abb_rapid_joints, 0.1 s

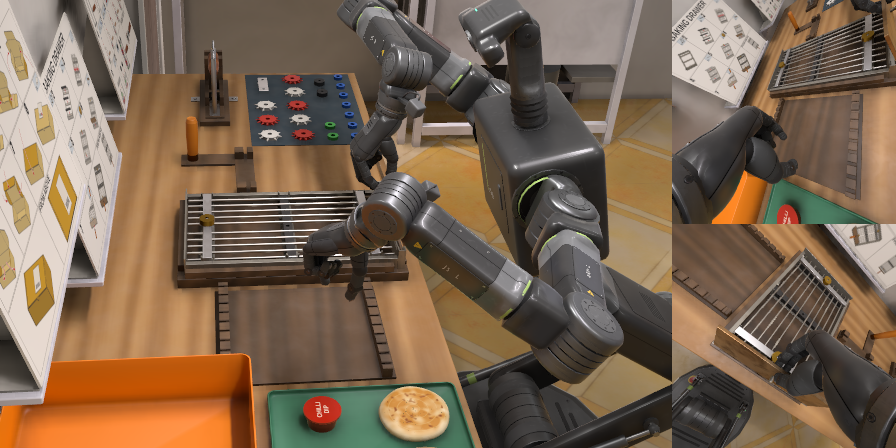R joints 138 22 -86 120 108 -87 95, 342 1 946, -36 1 -93, 93 8 -36, 2, tips 16 39 125, 24 56 125, 7 55 125, -10 43 56, -22 42 50. L joints 119 77 -74 102 113 -84 -19, 470 342 971, 0 0 -100, -64 77 0, 21, tips 15 -21 124, 15 -72 126, 6 -44 74, -10 -40 66, -21 -39 60. Torso joints 130. Base. Camera 639 1454 1803, -12 -83 -54, -99 11 5
T_ROB_R: MoveAbsJ [137.5,22.1,-86.3,120.0,108.2,-87.4,95.2], vmax, fine, tool0;
T_ROB_R: g_MoveTo 1.7;
T_ROB_R: Set_thumb [15.6,38.8,124.5];
T_ROB_R: Set_index [24.1,56.1,125.4];
T_ROB_R: Set_middle [6.7,54.9,125.4];
T_ROB_R: Set_ring [-10.1,43.2,55.6];
T_ROB_R: Set_little [-22.1,42.0,50.5];
T_ROB_L: MoveAbsJ [118.6,76.8,-73.8,101.8,113.5,-83.6,-19.3], vmax, fine, tool0;
T_ROB_L: g_MoveTo 21.5;
T_ROB_L: Set_thumb [15.0,-21.4,124.1];
T_ROB_L: Set_index [14.9,-72.3,125.6];
T_ROB_L: Set_middle [6.5,-43.5,74.3];
T_ROB_L: Set_ring [-9.9,-40.3,66.0];
T_ROB_L: Set_little [-21.1,-38.9,59.7];
Set_torso [129.8];
Set_base [0.0,0.0,0.0];

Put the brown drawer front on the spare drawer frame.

T_ROB_R: MoveAbsJ [137.1,22.0,-86.7,120.3,107.7,-87.1,95.6], vmax, fine, tool0;
T_ROB_R: g_MoveTo 0.0;
T_ROB_R: Set_thumb [16.2,50.1,120.5];
T_ROB_R: Set_index [23.3,51.6,123.9];
T_ROB_R: Set_middle [6.0,48.6,122.5];
T_ROB_R: Set_ring [-10.2,43.5,55.5];
T_ROB_R: Set_little [-21.3,41.1,50.9];
T_ROB_L: g_MoveTo 21.8;
T_ROB_L: Set_thumb [15.3,-20.6,124.1];
T_ROB_L: Set_index [14.8,-72.0,125.6];
T_ROB_L: Set_middle [6.5,-43.8,74.2];
T_ROB_L: Set_ring [-10.0,-40.4,65.5];
T_ROB_L: Set_little [-20.8,-38.8,59.7];
Set_base [0.0,-0.1,0.0];
